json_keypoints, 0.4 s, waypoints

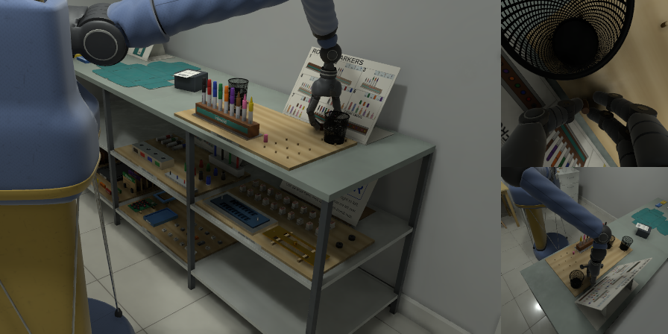R 401 -956 843, -1 0 -100, 0 100 0, 10, tips 0 -14 176, 15 23 178, -15 14 179. Base. Camera -1261 -479 1462, 90 -11 -43, -11 -99 4
{"arm": {"points": [401.7, -956.3, 963.4, 400.9, -971.2, 843.4, 400.9, -941.3, 843.4], "thumb": [0.0, -13.6, 176.5], "index": [15.2, 23.2, 178.3], "middle": [-15.2, 14.3, 179.0]}, "base": [0.0, 0.0, 0.000]}

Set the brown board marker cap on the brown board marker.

{"arm": {"points": [401.9, -930.6, 1005.3, 401.6, -940.5, 885.3, 400.6, -920.5, 885.3], "thumb": [0.0, -9.3, 174.0], "index": [15.2, 23.0, 178.1], "middle": [-15.2, 7.3, 176.5]}}
